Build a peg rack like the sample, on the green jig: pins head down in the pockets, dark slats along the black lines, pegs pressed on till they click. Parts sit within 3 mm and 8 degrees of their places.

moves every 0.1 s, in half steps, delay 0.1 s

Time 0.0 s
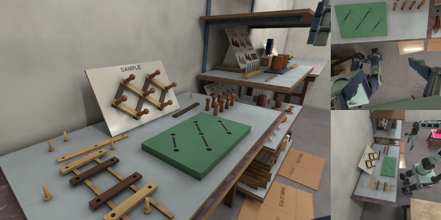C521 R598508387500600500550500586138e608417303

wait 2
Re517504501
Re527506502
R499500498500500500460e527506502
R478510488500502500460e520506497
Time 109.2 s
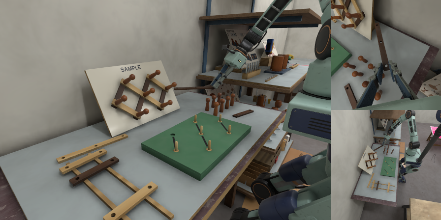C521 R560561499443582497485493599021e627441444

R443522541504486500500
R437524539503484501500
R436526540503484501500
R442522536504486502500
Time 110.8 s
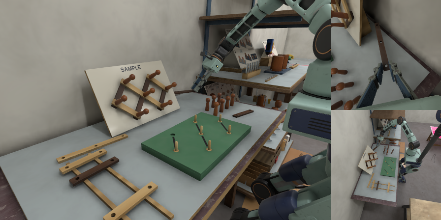C521 R538569514445582487463490592021e611461460

R462520526503476501500
R459520525503476501500
R460518523503476501500
R462518519503476501500
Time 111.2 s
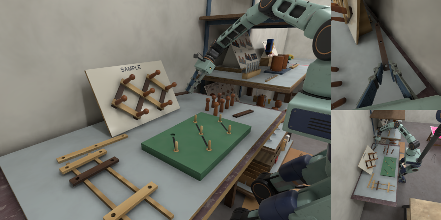C521 R530573520448582478447489584021e604473466

R462518514504476502500
R459520514504476502500
R464518511503478501500
R471514506501484502500
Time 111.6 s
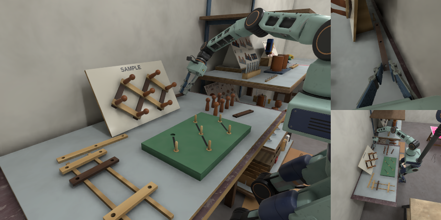C521 R522577523452583470432487573021e593490469

R483508503501490502500
hold
R498500501
hold
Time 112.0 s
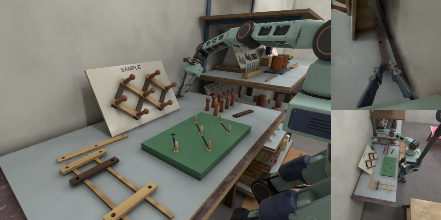C521 R519578523454582467428487568021e586502468

hold
hold
R498500497
R494502494499500498500
R492500491
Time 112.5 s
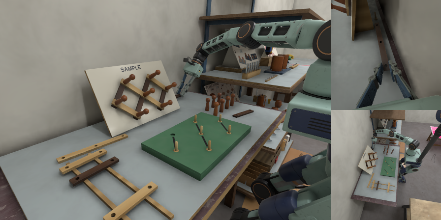C521 R519579523454582467428487568021e586502468

R491502489499502498500
R490500488
R488502489
R488502489497500499500
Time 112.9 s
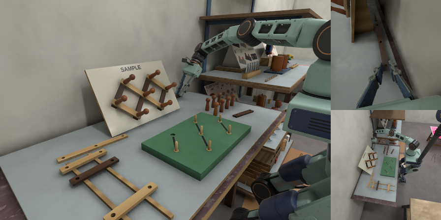C521 R517579521454583467429488569021e585499468

R488500489
R487502487
R487500487500502500500
R489500486
